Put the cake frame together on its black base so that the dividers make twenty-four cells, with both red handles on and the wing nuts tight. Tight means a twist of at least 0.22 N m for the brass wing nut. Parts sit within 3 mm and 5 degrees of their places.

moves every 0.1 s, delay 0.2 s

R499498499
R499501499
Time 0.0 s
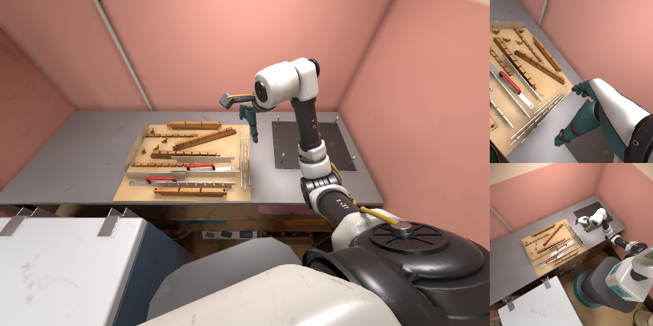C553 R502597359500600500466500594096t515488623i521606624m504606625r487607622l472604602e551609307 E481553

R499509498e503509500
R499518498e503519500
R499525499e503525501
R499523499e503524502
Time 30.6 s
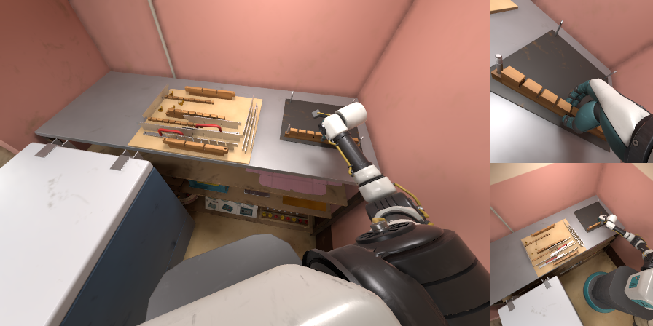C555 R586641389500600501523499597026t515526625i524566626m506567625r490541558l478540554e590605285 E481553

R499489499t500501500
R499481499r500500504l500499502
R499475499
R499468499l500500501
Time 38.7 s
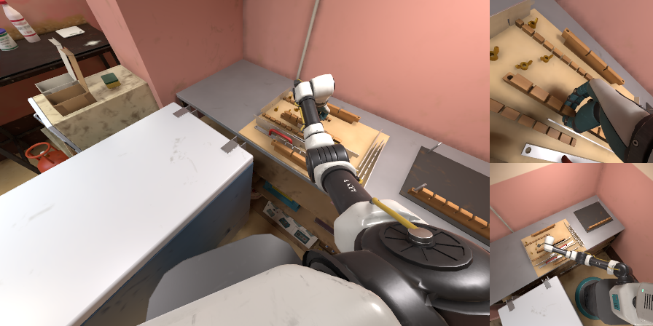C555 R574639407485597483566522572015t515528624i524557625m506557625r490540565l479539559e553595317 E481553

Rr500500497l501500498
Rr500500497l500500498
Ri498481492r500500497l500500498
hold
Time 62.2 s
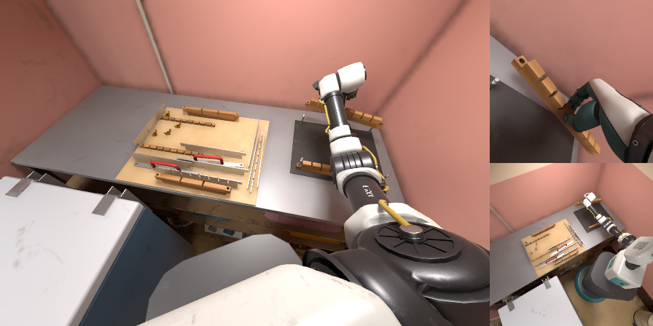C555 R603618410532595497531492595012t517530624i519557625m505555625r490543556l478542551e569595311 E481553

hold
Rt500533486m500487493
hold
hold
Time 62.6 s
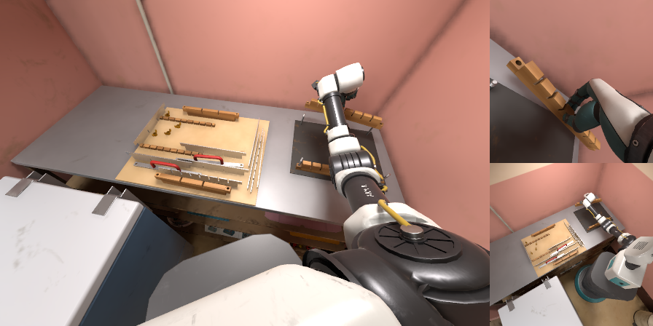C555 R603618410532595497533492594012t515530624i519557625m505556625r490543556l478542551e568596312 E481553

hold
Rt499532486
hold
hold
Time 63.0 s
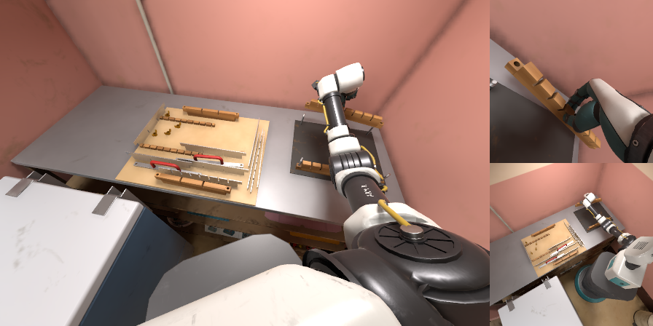C555 R603618410532595497533492594012t515530624i519557625m505556625r490543556l478542551e568596312 E481553

R499497498499497500500
R499497498498494500500
R499497498498492501500
R499497499498492501500
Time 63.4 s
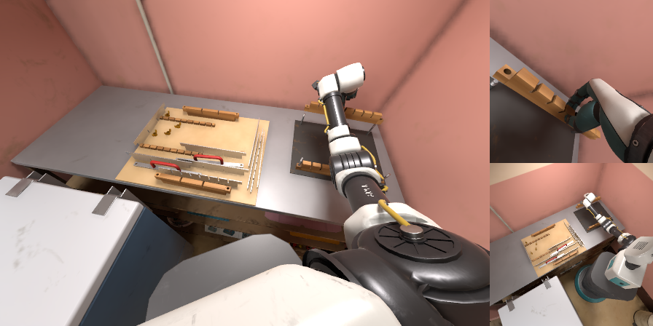C555 R603618410532595497531493595012t511530624i519556625m505558625r490543556l478542551e568596311 E481553

R499497499498492501500
R499497499498493501500
R499497498498493501500
R499497498498493501500t505532487m500484492
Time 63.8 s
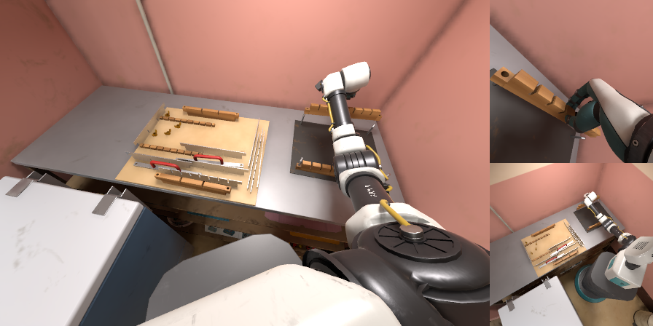C555 R602618410531595498520496598012t510530624i519556625m505558626r490543556l478542551e570595311 E481553

R499498500499495500500
R498498501
R497499499
R497499496
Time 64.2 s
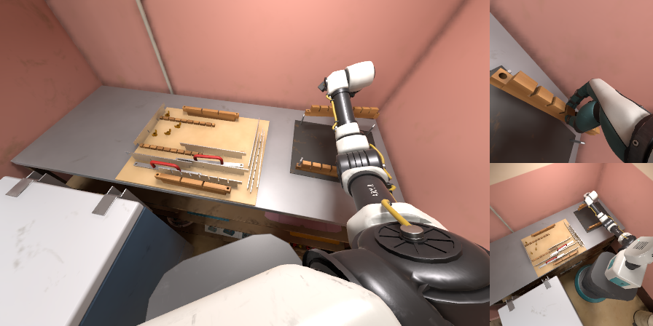C555 R602619410530595498512498599012t510530624i519556625m507558626r490543556l478542551e572594311 E481553

R499499495
R501497495t507532487m498483491
R503497497
R503498499
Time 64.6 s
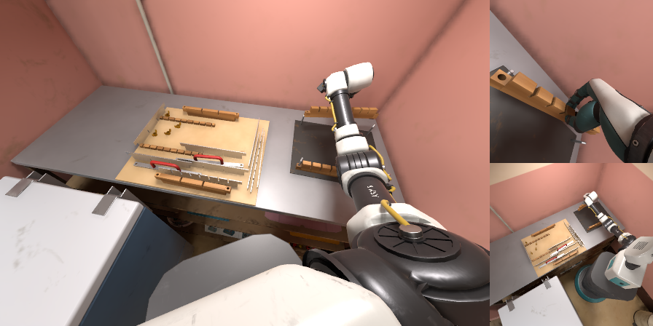C555 R602619410530595498512498599012t510530624i519556625m507558626r490543556l478542551e572594311 E481553

R501499501
R498498502
R496498501
R496497499
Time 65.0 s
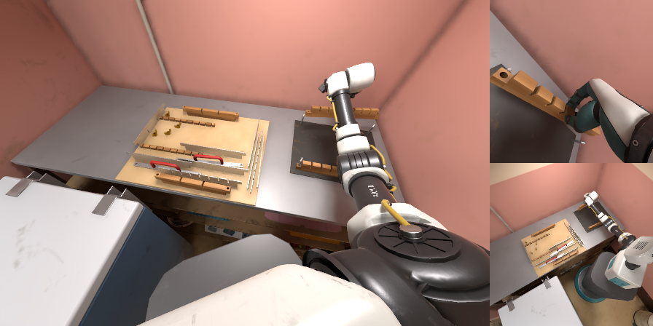C555 R603620410530595498512498599012t511530624i519556625m507558625r490543556l478542551e572594311 E481553

R497498496t507533486
R498498495
R500499496
R501499499
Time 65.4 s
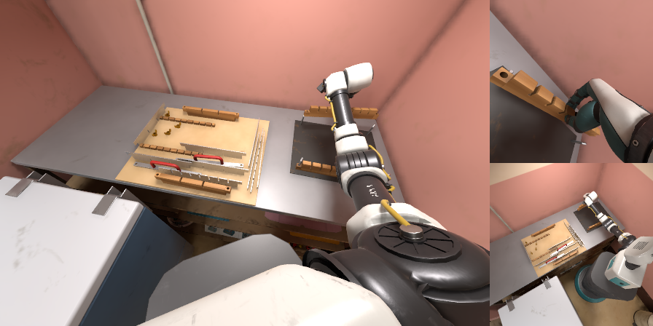C555 R602620410530595498512498599012t511530624i519556625m507558625r490543556l478542551e572594311 E481553

R501500499
hold
Rt508533486i501483492
hold
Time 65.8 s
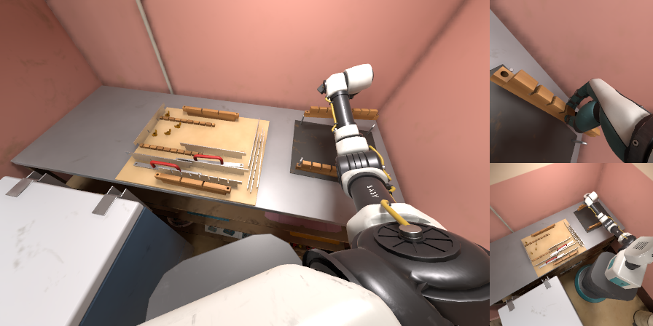C555 R602621410530595498512498599012t511530624i519556625m507558625r490543556l478542551e572594310 E481553

Ri499485493m498483490
Ri496490496m498482490
Rm500483491
Ri496487495m502486493
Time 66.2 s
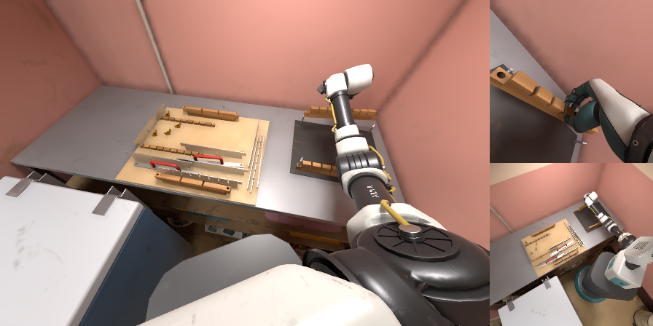C555 R602620410530595498512498599012t513529624i525555625m503557625r490543556l478542551e572595310 E481553

Ri496485494m499484492
Rm498483490
hold
Ri496484493m501485492
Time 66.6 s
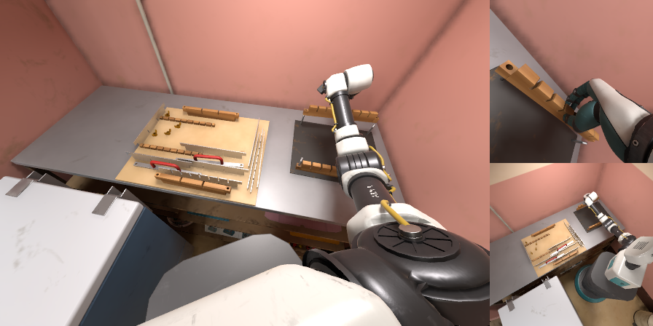C555 R602621410530595498512498599012t515530624i524557626m506557625r490543556l478542551e572595310 E481553

Rm504489495
hold
R499497499501501499500t502532486i497482492m502487493
R499498498503504499500
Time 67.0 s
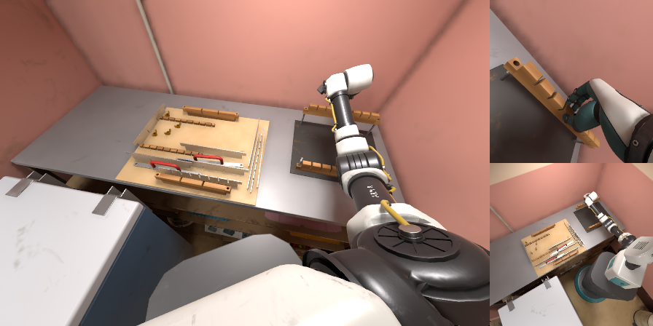C555 R602620410530595498512498599012t516530624i523558626m504557625r490543556l478542551e572595310 E481553

R499499498503504499500
hold
hold
hold
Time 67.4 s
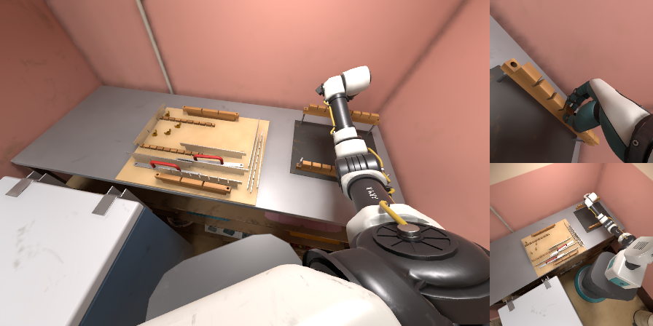C555 R602621410531595500516495599012t515530624i524557626m504557625r490543556l478542551e572596309 E481553

hold
hold
Rt501532486m501485492
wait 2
R499498499501501499500
R499499500502501499500
R498500498
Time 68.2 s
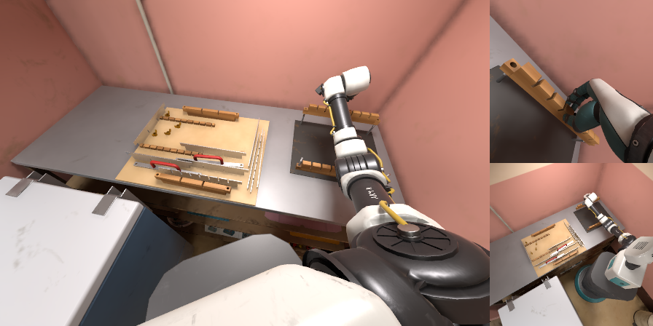C555 R602621410531595500516495599012t515530624i524557626m505557625r490543556l478542551e572596310 E481553

R498499497
R499498496
R501498496
R502499497
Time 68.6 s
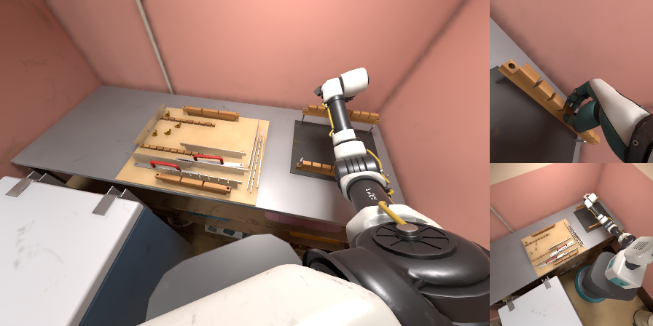C555 R602621410532595501517493598012t515530624i524557626m505557625r490543556l478542551e572597309 E481553

R502499499
R501499500
R499500501
R498501500
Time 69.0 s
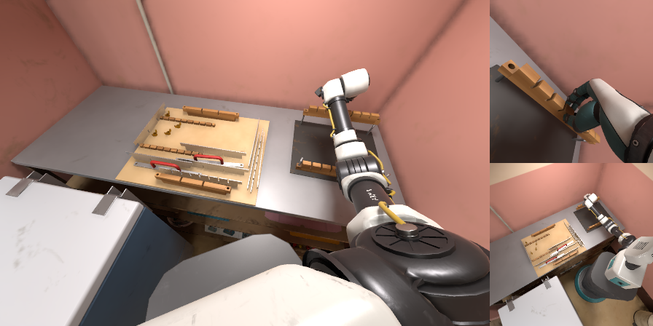C555 R603622410532595501517493598012t515530624i524557626m505557625r490543556l478542551e572597309 E481553

R498503498
R498503497
hold
hold
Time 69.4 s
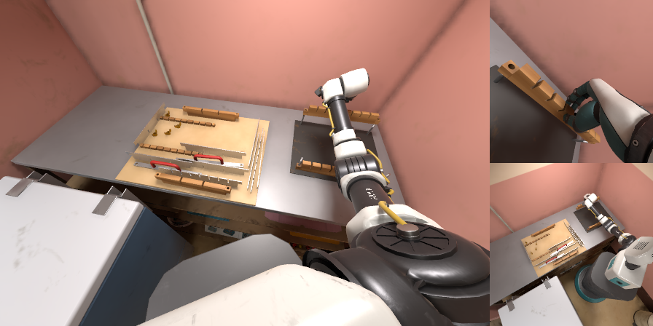C555 R603622410532595501517493598012t514530624i524557626m505557625r490543556l478542551e572597309 E481553

hold
Rt501531487
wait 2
R499500498
R499497498
R499495498500501500500
R498494498
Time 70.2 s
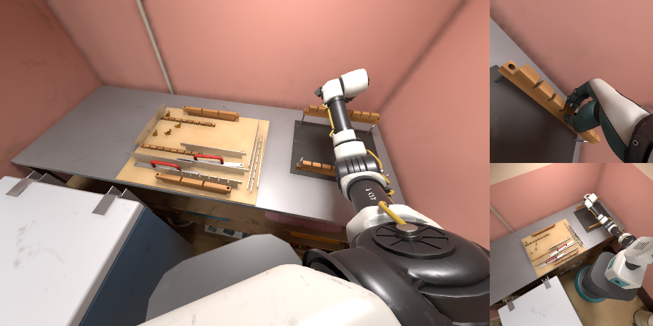C555 R603622410532595501517493598012t514530624i524557626m505557625r490543556l478542551e572597309 E481553

R498493498501502500500
hold
R499495498
R499496498500501499500
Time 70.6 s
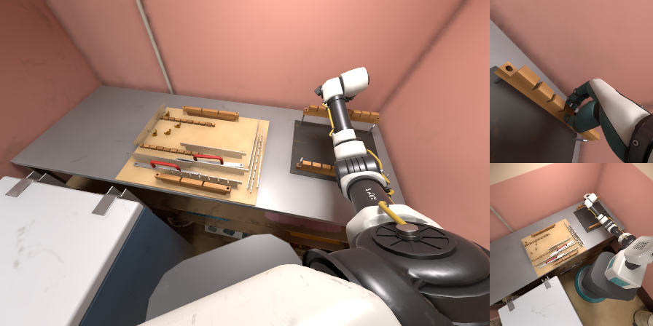C555 R602621410532595501519493598012t513530624i524556625m505558626r490543556l478542551e572597309 E481553

hold
R499497499t504531487m500483491
hold
hold
